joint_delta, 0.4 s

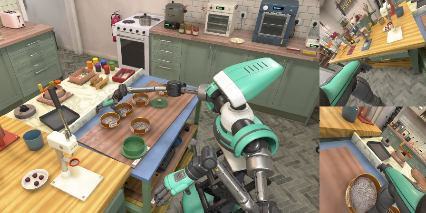R joints 85 42 -69 47 -119 59 -155, 714 -419 86, -1 1 -100, 95 -30 -1, 96, tips 15 -36 106, 21 130 107, 4 131 108, -13 131 105, -31 124 84. L joints 52 68 -2 113 71 -103 22, 459 380 295, 0 0 -100, -100 0 0, 96, tips 15 12 123, 21 -106 124, 4 -106 125, -13 -107 122, -28 -104 102. Torso joints 236. Base. Camera 607 881 1051, -15 -80 -57, -99 17 2

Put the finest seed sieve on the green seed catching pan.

R470490494483498461504500t501500500i500500501r500500500l500501499 L499500501500500500500500 B500500500
